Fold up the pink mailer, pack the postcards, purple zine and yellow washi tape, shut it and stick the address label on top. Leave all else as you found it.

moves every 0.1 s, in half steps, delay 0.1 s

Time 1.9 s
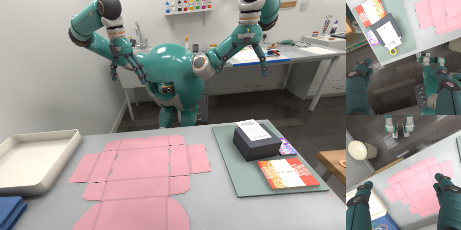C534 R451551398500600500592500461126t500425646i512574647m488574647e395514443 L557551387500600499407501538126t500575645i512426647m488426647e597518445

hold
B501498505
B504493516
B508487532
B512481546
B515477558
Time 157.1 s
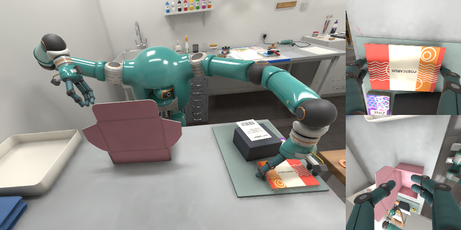C534 R409565381534585460500543590032t500475645i512524646m488524646e337539453 L582618328502600500400502496126t500586639i512415640m488415640e582561402

hold
L500502500
L500504500
L500504500
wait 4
L500502500
hold
hold
L500502500t500493505i500509505m500507505
Lt500489507i500512507m500511507
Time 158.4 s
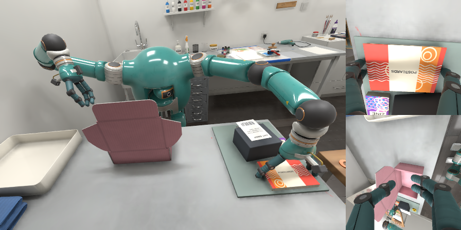C534 R409565381534585460500543590032t500475645i512524646m488524646e337539453 L582619328501600500400501496126t500586639i512415640m488415640e582561402

Lt500488507
Lt500489504i500505502m500505502
Lt500494503i500504502m500505502
Lt500490504i500507503m500508503
Lt500488505i500510504m500511504
hold
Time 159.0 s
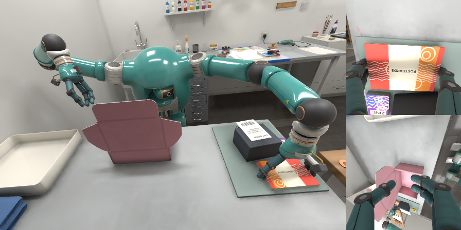C534 R408565381534585460500543590032t500475645i512524646m488524646e337539453 L582618328501600500400501496126t500579643i512422644m488423644e582561403

hold
hold
L503488499t500488504
L501466498
L499450497
L500448500
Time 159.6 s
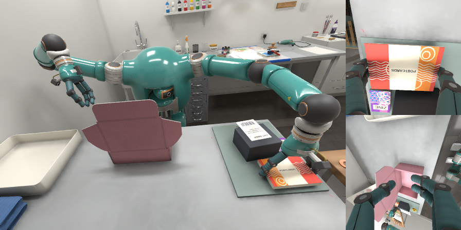C534 R409565381534585460500542591032t500475645i512524646m488524646e337539453 L582614327501600500400501496126t500578643i512423645m488423644e582560402

L500468500
L501490498
hold
hold
L497456514
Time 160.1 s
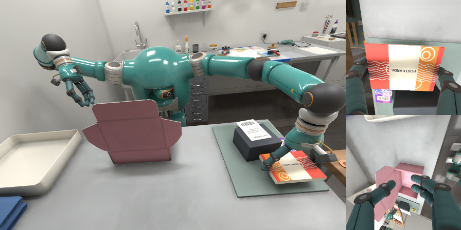C534 R409565381534585460500543591032t500475645i512524646m488524646e337539453 L582608327502600500400502496126t500578643i512423645m488423644e581557402

L491420527
L468426535
L440454541502502501500
L419474543
L409488545502502501500
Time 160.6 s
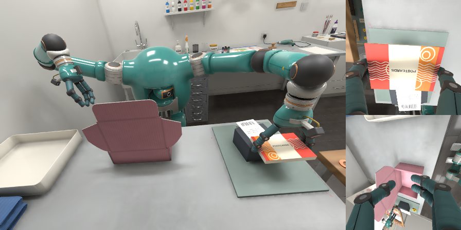C534 R409565381534585460500543590032t500475645i512524646m488524646e337539453 L573593336502600500400502496126t500578643i512423645m488423644e585551407

L403494546e509488514
L402492548501502503500
L402492548501504503500
L406494550
L409494554
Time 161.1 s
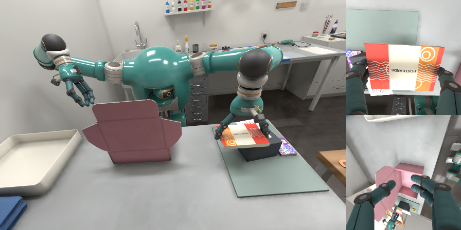C534 R409565381534585460500543591032t500475645i512524646m488524646e337539453 L544591350501600500400501499126t500578643i512423645m488423644e587548409

L414494561
L421496569
L426498572
L422500563499502502500e481488485
L415502550e468488474
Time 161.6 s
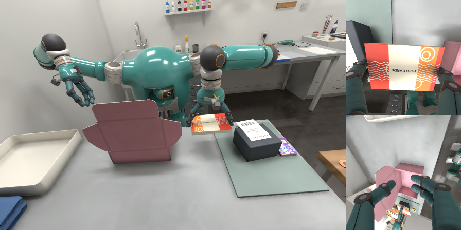C534 R409565381534585460500543590032t500475645i512524646m488524646e337539453 L522591368500600499400500500126t500578643i512423645m488423644e584546407

L406504532499500502500e452490462
L402504514497500501500e436496450
L397502502496500500500e426498448
L394504499496500500500e418498450
L396506495e414494457
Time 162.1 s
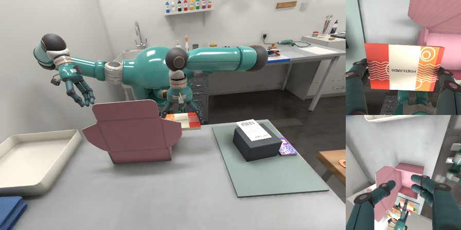C534 R409565381534585460500543590032t500475645i512524646m488524646e337539453 L497592373500600496400500500126t500578643i512423645m488423644e570545397

L401506495
L403504495497500501500
L404506493
L407506492
L413510493
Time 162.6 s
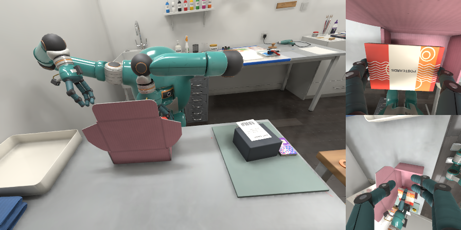C534 R409565381534585460500543591032t500475645i512524646m488524646e337539453 L470593371500600495400500500126t500578643i512423645m488423644e545544387

L438530493
L467552494
L488568496
L497572496
L501566498
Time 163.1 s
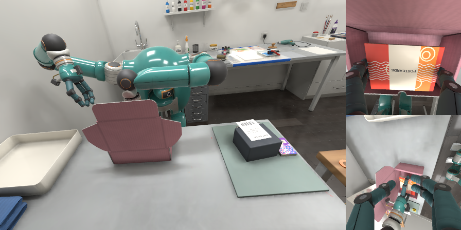C534 R409565381534585460500543591032t500475645i512524646m488524646e337539453 L458608370500600495400500500126t500578643i512423645m488423644e532552384

L501556498
L501544498
L500530500
L500516500
L500504500
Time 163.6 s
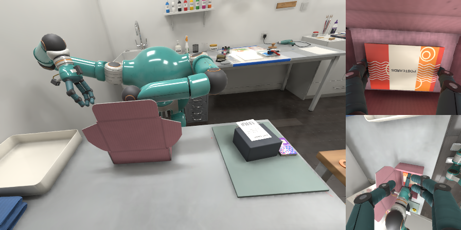C534 R409565381534585460500543591032t500475645i512524646m488524646e337539453 L458619369500600494400500500126t500578643i512423645m488423644e532558384

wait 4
L500496500
hold
hold
hold
L500500500t500495503i500504502m500504502
Lt500501500i500500501m500500501
Lt500501500i500498499m500498499
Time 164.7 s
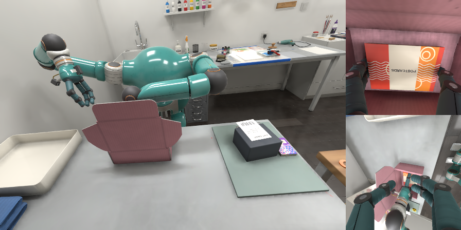C534 R409565381534585460500543590032t500475645i512524646m488524646e337539453 L458618369500600494400500500126t500578643i512422645m488423644e532558384

Lt500502499i500498498m500498498
Lt500503498i500497497m500497497
Lt500507495i500494496m500494496
Lt500505496i500497498m500495497
Lt500503499m500498500
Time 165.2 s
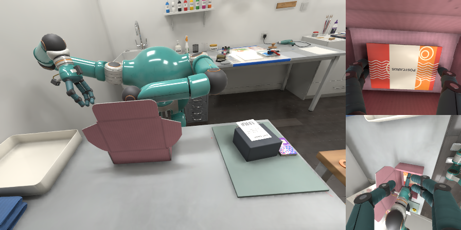C534 R409565381534585460500543590032t500475645i512524646m488524646e337539453 L458618369500600494400500500126t500583640i512418642m488418641e532558384

Lt500500501
Lt500499501m500501501
hold
Lt500499500
hold
L501476503t500491505i500506504m500509505
L500432504t500488505i500510505m500512505
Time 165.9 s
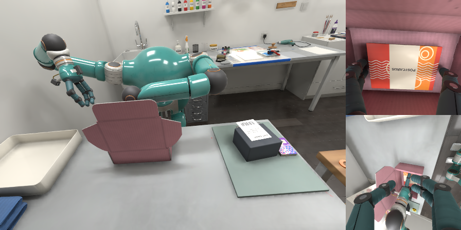C534 R409565381534585460500543591032t500475645i512524646m488524646e337539453 L458618370500600495400500500126t500584640i512418641m488418642e532557384

L501400507i500510505m500512505
L504394509t500492502i500510503m500510502e499438511
L520412508i500512501m500511500e514446512
L548440507i500511500m500505500
L577468509t500496500i500504500m500504500
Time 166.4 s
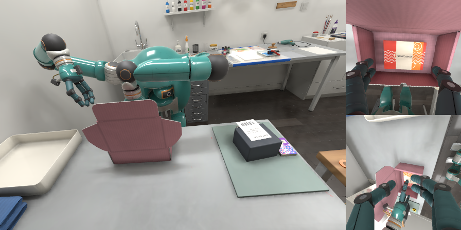C534 R408565381534585460500543590032t500475645i512524646m488524646e337539453 L460595371500600494400500500121t500571645i512431647m488433647e534544386

L597486508t500495500
L606496508t500497502i500502501m500505501
L609498507t500499500i500503500m500502500
L609500507501498498500t500497500i500499500m500499500
L607498507501494498500t500496500i500502500m500501500e597500548
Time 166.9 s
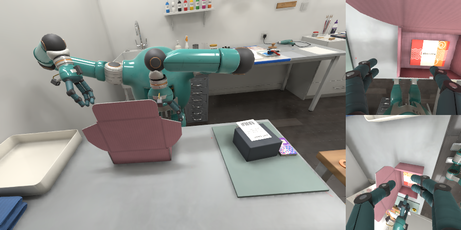C534 R409565381535585460500543590032t500475645i512524646m488524646e337539453 L486591373500600494400500500111t500566647i512438647m488439647e559544391

L607500502503488499500t500498499i500500499m500500499e591500555
L607500495502478501500t500499500i500502500m500502500e582500559
L605500490502468501500t500494501i500506501m500505501
L605500485503458499500t500499500i500499500m500499500
L605502481503452499500i500499500
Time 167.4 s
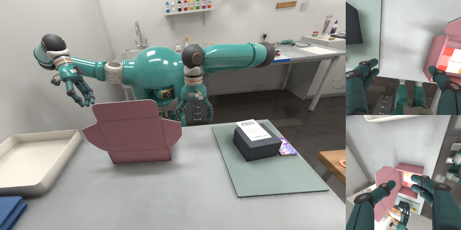C534 R409565381534585460500543590032t500475645i512524646m488524646e337539453 L519591372500600495402499479103t500561647i512441647m488441647e586545409

L606502479502448501500
L606502479502446501500
L606502479503446499500
L606504479503448499500
L606504479500448500500e523496542
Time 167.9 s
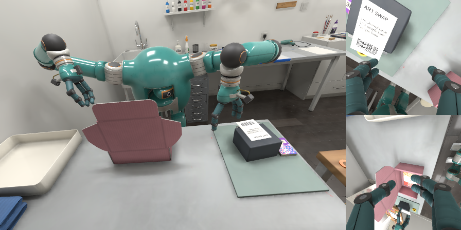C534 R409565381534585460500543590032t500475645i512524646m488524646e337539453 L545591367501600498421499438106t500562646i512439647m488439647e596546421

L606502479500446500500e519494537
L604500478502446501500
L604504478503448499500
L606504479503448499500
L606502479500448500500
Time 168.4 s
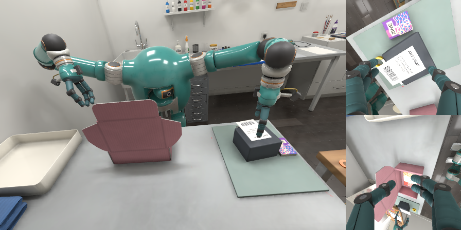C534 R409565381534585460500543590032t500475645i512524646m488524646e337539454 L577592361500600501466501406106t500562646i512439647m488439647e601546430

L606502479500448500500
L581502484501458498500
L538502493501480498500
hold
hold
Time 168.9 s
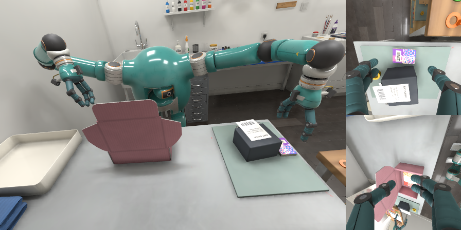C534 R409565381534585460500543590032t500475645i512524646m488524646e337539453 L597593357500600502499502400106t500562646i512439647m488439647e601547429

hold
hold
L497548496
L496594495t500496500i500503500m500504500
L496598498t500497500i500501500m500502500e505518503
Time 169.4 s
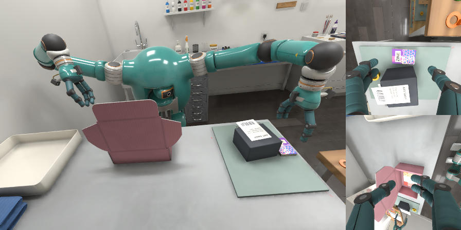C534 R408565381534585460500543590032t500475645i512524646m488524646e337539453 L597596356500600501499501400106t500562646i512439647m488439647e601548430

L498578499t500496500i500502500m500503500e503508504
L499558502t500501500i500500499m500501500e504512502
L500542500t500498500i500503500m500503500e503514499
L500524500t500500499i500502500m500501500e500506496
Lt500498500i500502500m500502500
